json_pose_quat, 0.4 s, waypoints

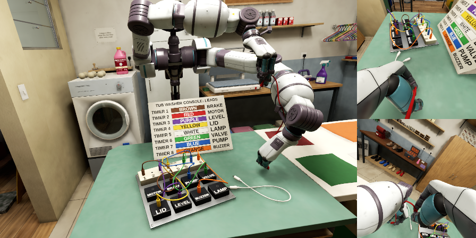R 716 284 388, 0 4 -100, 100 -1 0, 0, tips 23 45 154, 25 72 155, 8 56 78. L 762 310 54, -52 27 -81, -24 86 44, 18, tips 21 -31 153, 22 -86 155, 9 -54 93. Base. Camera 1442 -127 536, -93 8 -35, 11 99 -7
{"right": {"position": [0.716, 0.284, 0.388], "rotation": [0.014, -0.711, -0.703, -0.012], "gripper": 0.000, "thumb": [0.023, 0.045, 0.154], "index": [0.025, 0.072, 0.155], "middle": [0.008, 0.056, 0.078]}, "left": {"position": [0.762, 0.310, 0.054], "rotation": [0.240, 0.179, -0.935, -0.192], "gripper": 0.018, "thumb": [0.021, -0.031, 0.153], "index": [0.022, -0.086, 0.155], "middle": [0.009, -0.054, 0.093]}, "base": [0.000, 0.000, 0.000]}

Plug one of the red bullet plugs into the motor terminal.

{"right": {"thumb": [0.028, 0.066, 0.147], "index": [0.028, 0.051, 0.147]}, "left": {"position": [0.768, 0.314, 0.061], "rotation": [0.250, 0.168, -0.941, -0.151], "index": [0.022, -0.086, 0.154], "middle": [0.009, -0.054, 0.092]}}
